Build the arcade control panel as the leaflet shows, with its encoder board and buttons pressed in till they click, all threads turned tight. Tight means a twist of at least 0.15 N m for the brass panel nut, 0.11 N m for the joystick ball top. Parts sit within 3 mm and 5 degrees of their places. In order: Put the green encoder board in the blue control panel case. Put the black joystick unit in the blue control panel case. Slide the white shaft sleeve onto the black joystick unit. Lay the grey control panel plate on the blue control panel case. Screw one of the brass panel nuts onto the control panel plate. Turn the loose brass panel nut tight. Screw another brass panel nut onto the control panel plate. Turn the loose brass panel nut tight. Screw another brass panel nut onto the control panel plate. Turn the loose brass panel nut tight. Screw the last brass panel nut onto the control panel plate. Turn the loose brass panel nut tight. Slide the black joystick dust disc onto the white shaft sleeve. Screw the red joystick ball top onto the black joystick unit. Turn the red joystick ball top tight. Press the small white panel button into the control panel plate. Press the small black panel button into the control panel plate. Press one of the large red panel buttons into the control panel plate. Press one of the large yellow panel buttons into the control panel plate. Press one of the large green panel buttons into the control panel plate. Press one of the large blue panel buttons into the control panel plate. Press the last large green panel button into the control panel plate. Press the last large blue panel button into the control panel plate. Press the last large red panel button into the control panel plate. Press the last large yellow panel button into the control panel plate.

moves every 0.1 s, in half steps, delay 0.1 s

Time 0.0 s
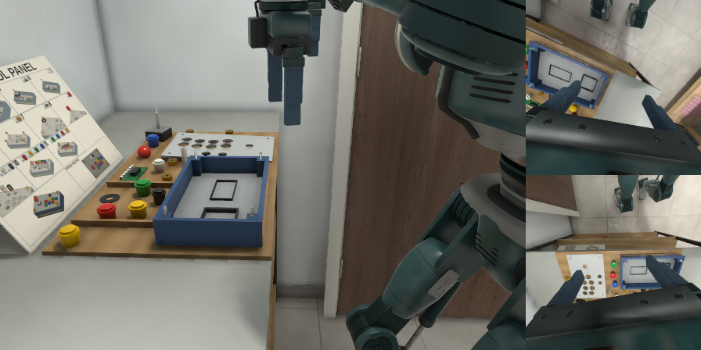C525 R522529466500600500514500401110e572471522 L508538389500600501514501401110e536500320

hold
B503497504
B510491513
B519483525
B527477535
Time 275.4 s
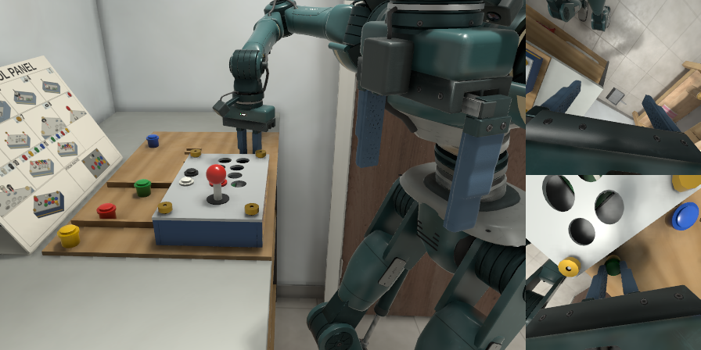C525 R492591468500600501411500545024e514516537 L530538327500600501532501405110e588509286

R500464500
R500436500
R498418495
R486428474
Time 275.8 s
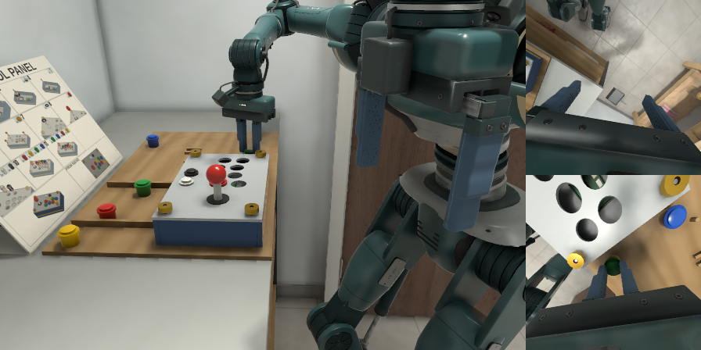C525 R492581467500600500411500546024e516515538 L530538327500600501532501405110e588509286

R470450451
R457470432e427454438
R454484424
R453490421
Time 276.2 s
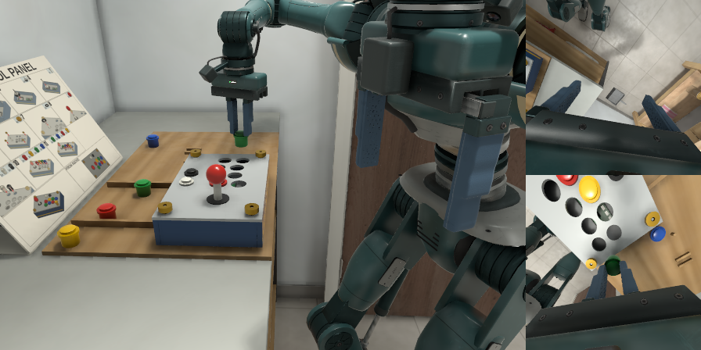C525 R485571456500600501411500546024e502506526 L530538327500600501532501405110e588509286

R456494427
R468506446
R480520467
R490524484
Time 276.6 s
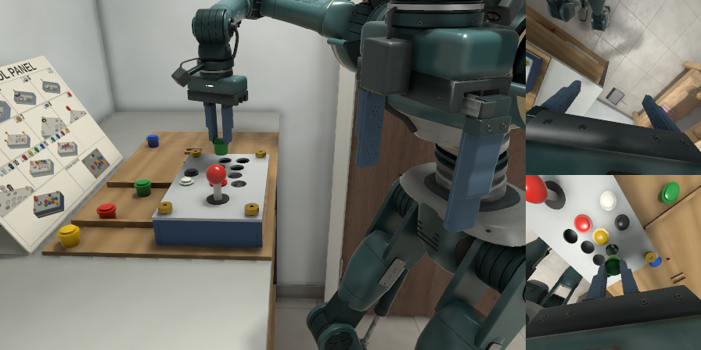C525 R477572442500600501411500546024e493504514 L530538327500600501532501405110e588509286

R497520497
R500510500
hold
hold
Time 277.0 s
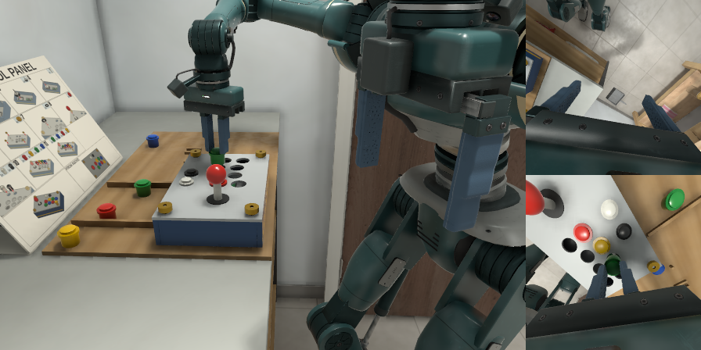C525 R476575441500600501411500546024e492505513 L530538327500600501532501405110e588509286

R499506502
R499512502
R502522501
R502524501
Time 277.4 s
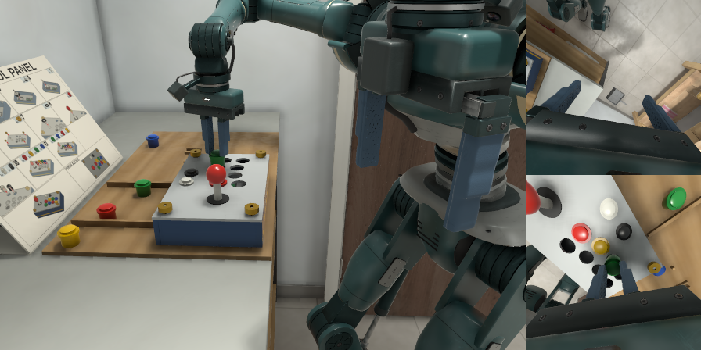C525 R476578441500600501411500546024e492506513 L530538327500600501532501405110e588509286

R500516500
hold
hold
hold
R500510500e499496497
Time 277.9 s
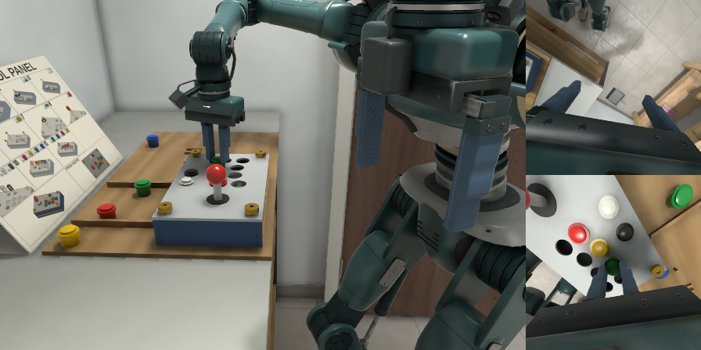C525 R476580441500600501411500546024e492507513 L530538327500600501532501405110e588509286

R500520500
R500522500
R500522500
R500526500
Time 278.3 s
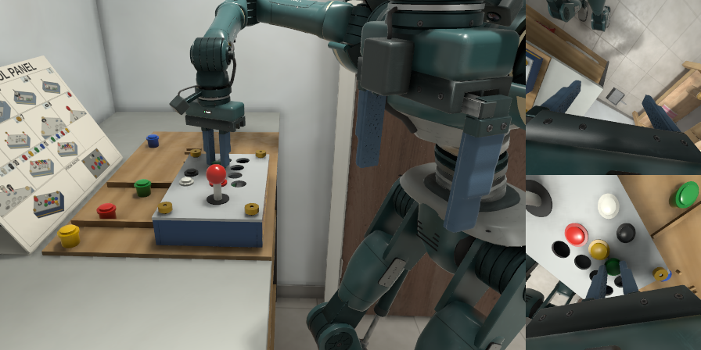C525 R477582441500600501411499546024e491507512 L530538327500600501532501405110e588509286

R500534500
R499534502
hold
R499524502
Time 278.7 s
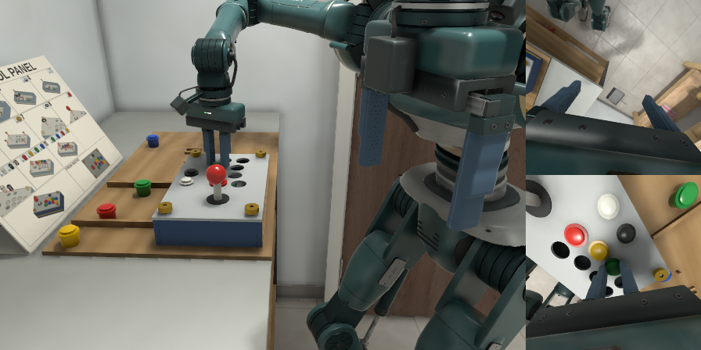C525 R476583441499600501411499546024e491507512 L531538327499600501532501405110e588509286

R499514502
R500504500
R500496500
R500494500
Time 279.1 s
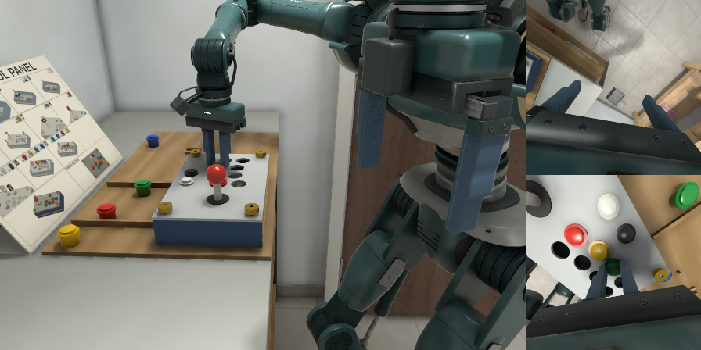C525 R476583441499600501411499546024e491508512 L530538327500600501532501405110e588509286

hold
hold
hold
R500494500501500498510
R500494500501500498507
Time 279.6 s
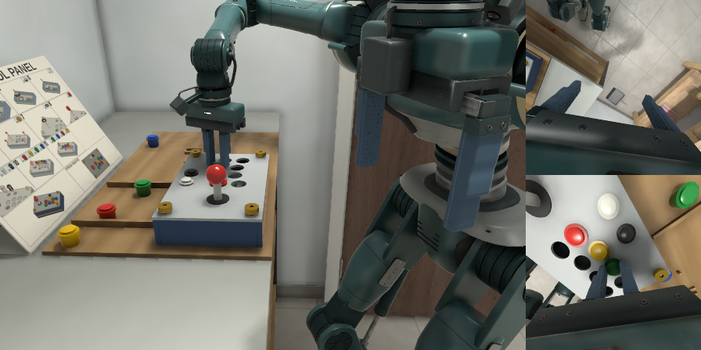C525 R476583441500600501411499546024e491507512 L530538327500600501532501405110e588509286

hold
hold
hold
hold
hold
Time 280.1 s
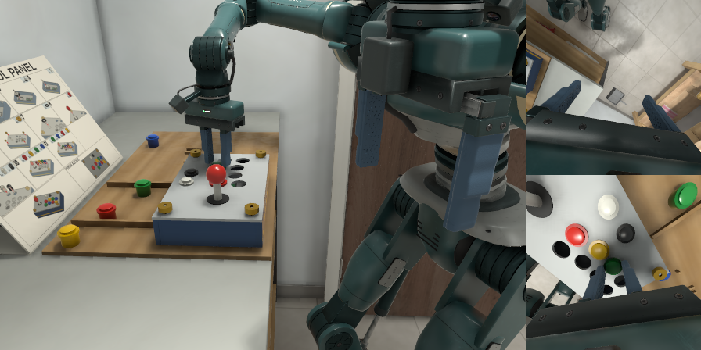C525 R476582441500600501411500546031e491507512 L530538327500600501532501405110e588509286

R500498500
R498492504500500500503
R488480521497498501500
R477472540498496499500
R464478563500494500500
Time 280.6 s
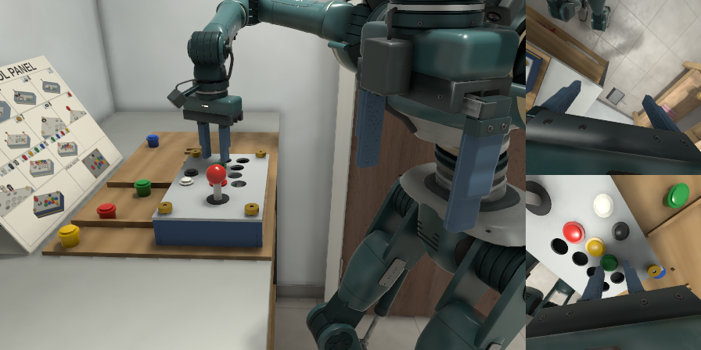C525 R474578446500600500410500544034e494507516 L530538327500600501532501405110e588509286

R455490578500492500500e539502549
R451498587500492500500e543508551
R453500582502492501500
R464506563502494501500
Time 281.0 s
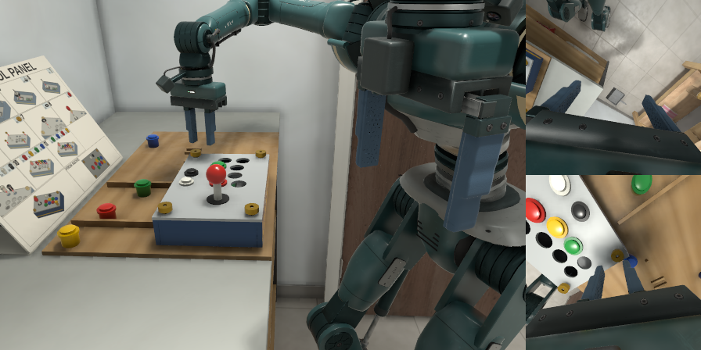C525 R464577463500600500408500539034e502509526 L530538327500600501532501405110e588509286

R477510540
R489508519
hold
hold
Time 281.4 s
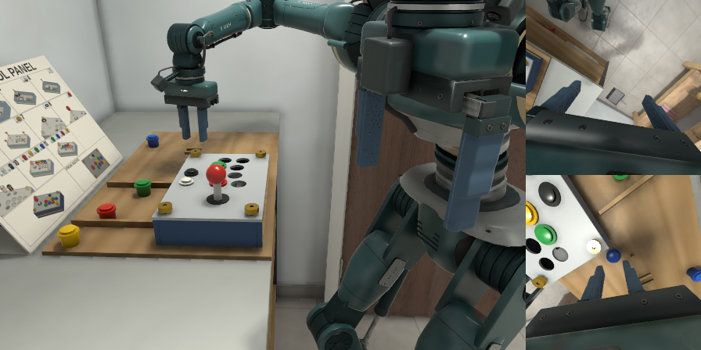C525 R461578469500600501408500538034e504510529 L530538327500600501532501405110e588509286

R500500500
R500502500
R500512500
R500526500500498500500
R500542500
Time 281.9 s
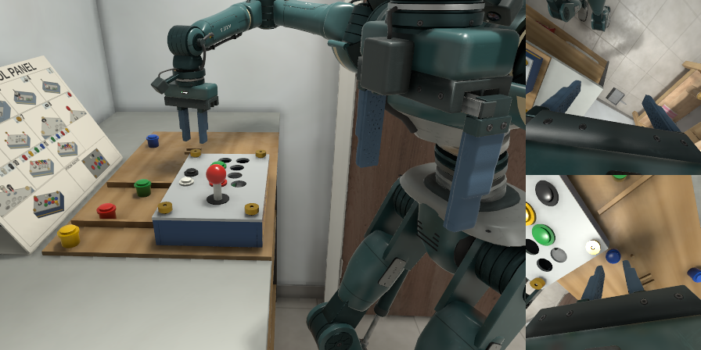C525 R461581469500600501407500537034e504511528 L530538327500600501532501405110e588509286

R500552500
R501546498
R501534498
R500518500
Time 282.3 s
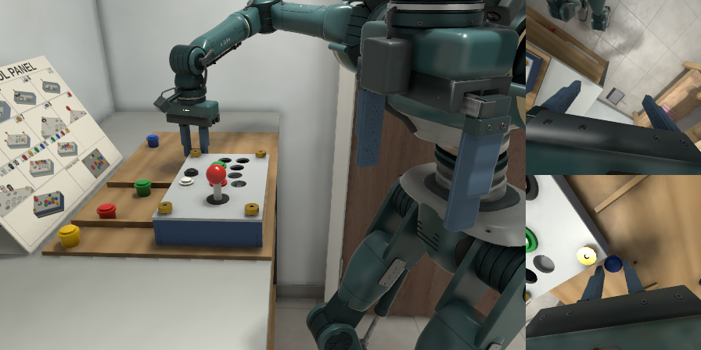C525 R461590469500600501407500537034e503513527 L530538327500600501532501405110e588509286

hold
hold
R500500500500500500466
hold
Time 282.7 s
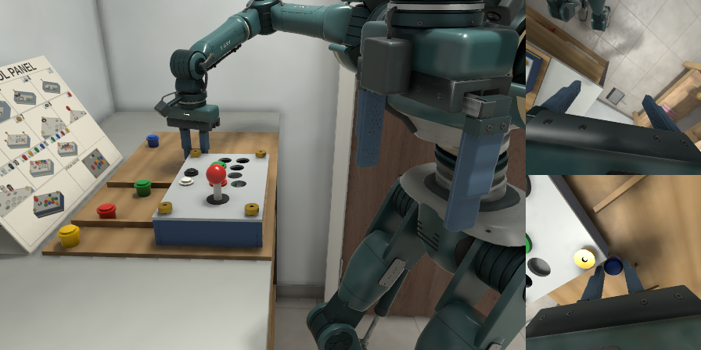C525 R461591469500600501407500537027e502514527 L530538327500600501532501405110e588509286

hold
hold
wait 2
R500484500
R500464500
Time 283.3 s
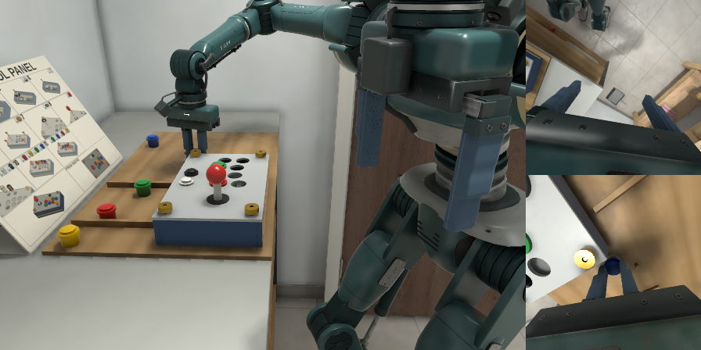C525 R461591469500600501407500537023e503513527 L530538327500600501532501405110e588509286

R500434500e510476507
R502414496
R513420486
R528438473
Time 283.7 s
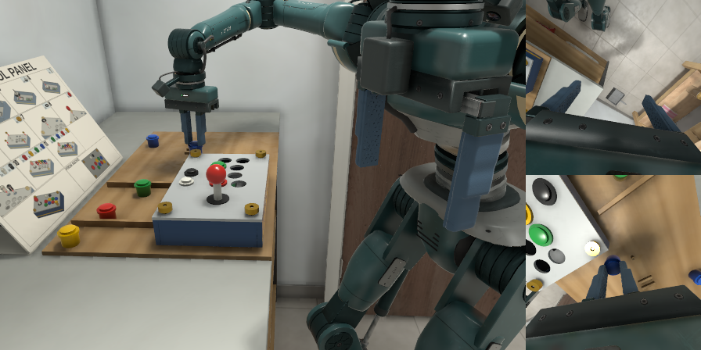C525 R461576468500600501407499537023e505509529 L530538327500600501532501405110e588509286

R544464457
R556484444
R560496442
R556502444
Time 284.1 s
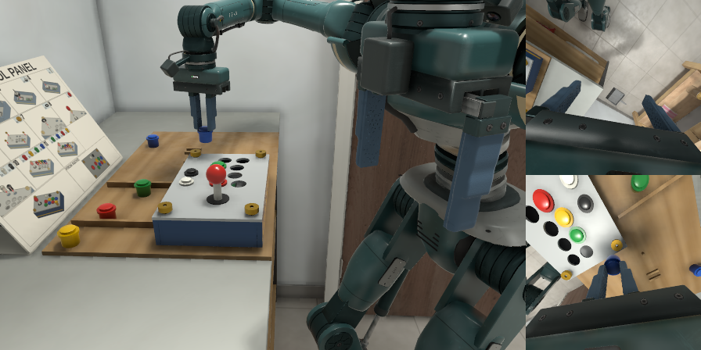C525 R471569458500600501407499537023e502506525 L530538327500600501532501405110e588509286

R543514460
R523524478
R509526491
R503520497e497498497
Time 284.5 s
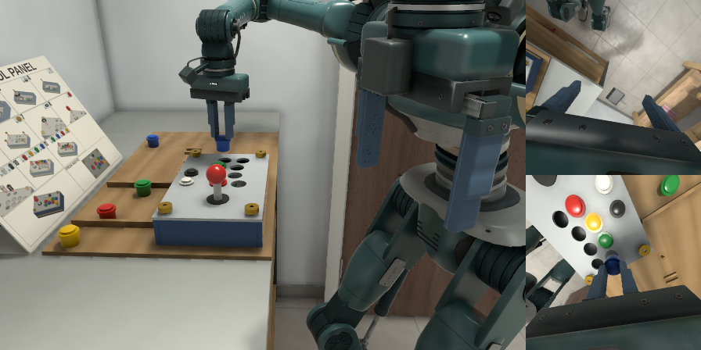C525 R479572451500600501407500537023e499507522 L530538327500600501532501405110e588509286

R500510500
hold
R500500500
hold
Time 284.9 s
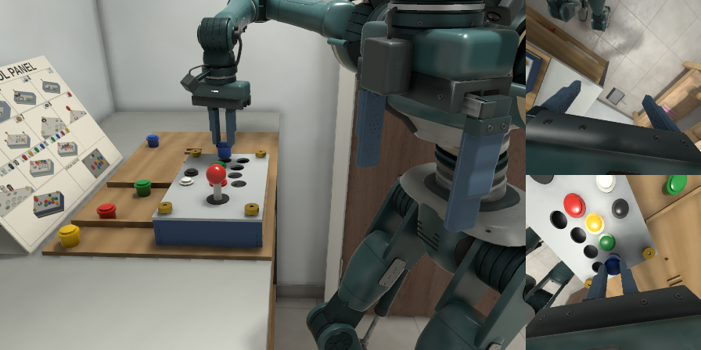C525 R479574450500600501407500537023e499506522 L530538327500600501532501405110e588509286

R500502500
R500506500
R499512502
R500520500
R500524500
